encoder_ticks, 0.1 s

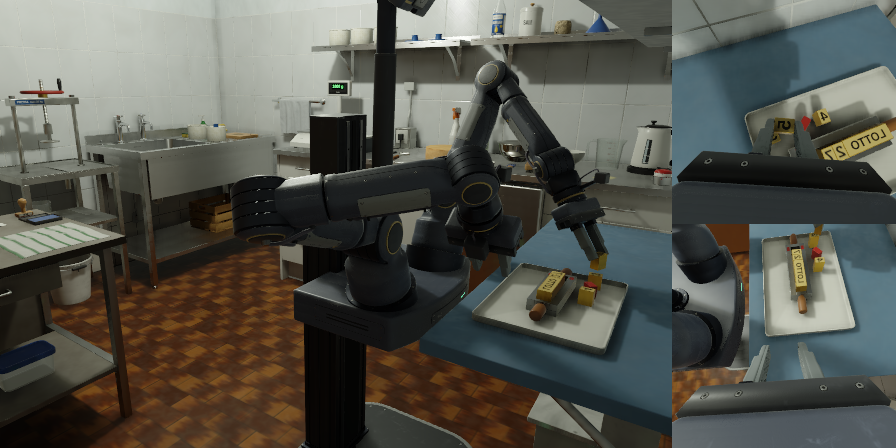R joints 90 50 112 114 149 -81 -58, 327 -233 149, 1 60 -80, 100 -2 0, 39. L joints 17 12 33 126 122 -21 33, 450 128 94, 54 -23 -81, -43 -90 -3, 27. Torso joints 454. Base. Camera 569 -1057 456, -55 79 -27, 82 57 0
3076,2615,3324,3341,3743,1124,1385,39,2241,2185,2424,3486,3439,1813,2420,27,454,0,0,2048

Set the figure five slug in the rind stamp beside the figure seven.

3075,2615,3324,3342,3743,1124,1385,39,2372,2184,2533,3487,3609,1830,2130,0,454,0,0,2048
